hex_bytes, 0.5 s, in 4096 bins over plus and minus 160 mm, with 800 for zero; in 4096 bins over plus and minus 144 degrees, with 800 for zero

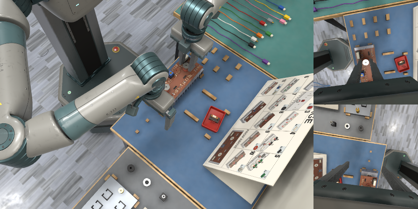R -14 802 319, 0 100 0, -77 0 64, 128. L 109 822 511, 0 100 0, 75 0 -66, 30. Base. Camera 920, 0 92 40, 100 0 0

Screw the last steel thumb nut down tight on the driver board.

8008008008008008000007FC7FD7FF7FD7FC4A5C3A800800800
